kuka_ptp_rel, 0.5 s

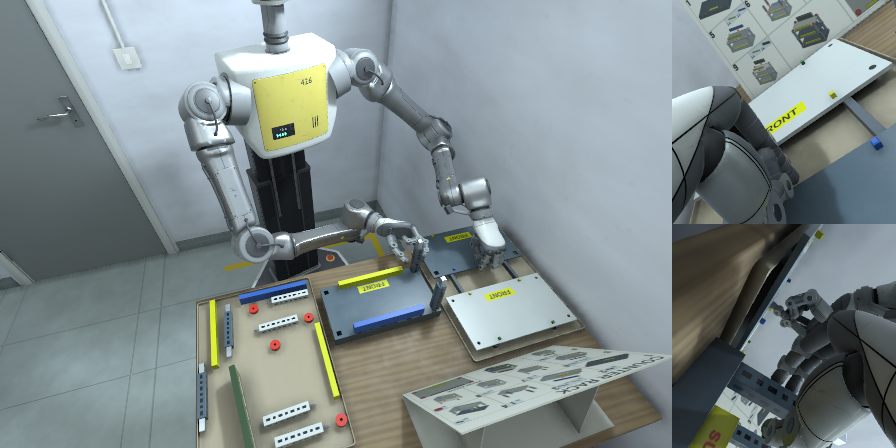R joints 36 9 -87 86 -56 -66 14, 547 146 84, 97 -22 -6, 22 98 0, 33, tips 14 26 134, 25 75 136, 7 75 135, -11 43 72. L joints 15 48 -31 104 26 -46 30, 652 330 32, 20 -5 -98, -95 24 -21, 0, tips 22 -47 87, 19 -50 134, 7 -47 80, -11 -44 71. Torso joints 825. Base. Camera 1001 -354 871, -62 34 -71, 50 87 -2

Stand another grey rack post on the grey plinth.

R: PTP_REL {A1 -1.36, A2 0.71, A3 -1.57, A4 4.25, A5 -0.13, A6 -2.51, A7 -1.52}
R: GRIP(30.8)
R: SET_thumb({thumb_x -0.3, thumb_y 1.2, thumb_z 0.0})
R: SET_index({index_x 1.1, index_y -1.1, index_z 0.1})
L: PTP_REL {A1 -1.42, A2 0.51, A3 0.42, A4 1.37, A5 -0.51, A6 0.07, A7 0.35}
SET_torso({t1 1.1})
